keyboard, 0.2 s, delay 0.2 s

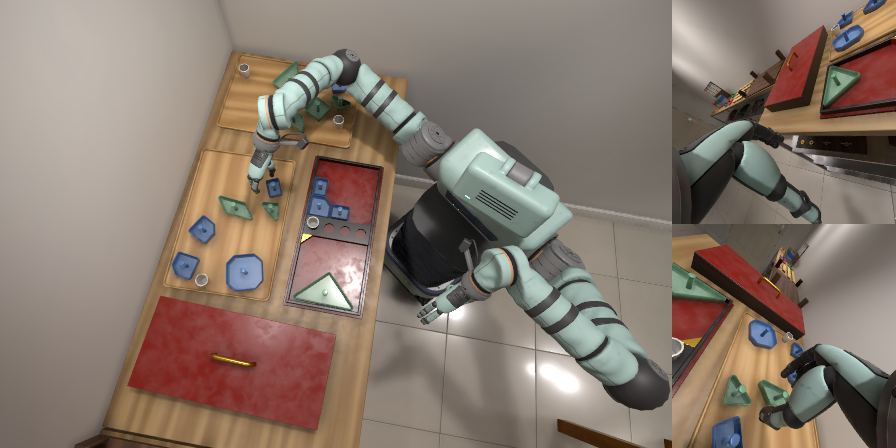R -162 825 385, 0 100 -1, -58 -1 -81, 29, tips 12 10 104, 13 68 105, 5 36 62. L 265 826 77, 0 100 0, 77 0 64, 81, tips 13 10 103, 18 -89 104, 3 -90 105. Base. Camera 978, 3 95 31, 100 -3 0

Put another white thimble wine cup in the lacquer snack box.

R> a10 w39 e7
